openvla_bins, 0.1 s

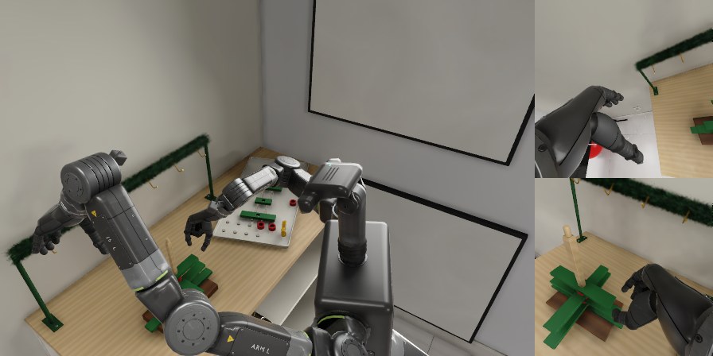R -221 208 1178, -17 96 23, -90 -25 37, 22, tips 16 21 124, 15 73 126, 6 43 74, -10 40 66, -22 39 59. L -387 138 771, 2 82 58, 98 11 -19, 96, tips 15 12 123, 21 -106 124, 4 -106 125, -13 -107 122, -28 -104 102. Base. Camera 1031, -2 -81 -58

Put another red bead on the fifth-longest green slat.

139 123 142 128 118 122 58 128 128 128 128 128 128 128 128 128 128 128 128 128 128 128 128 128 128 128 128 128 255 128 128 128 128 128 128 128 128 128 128 128 128 128 128 128 128 128 128
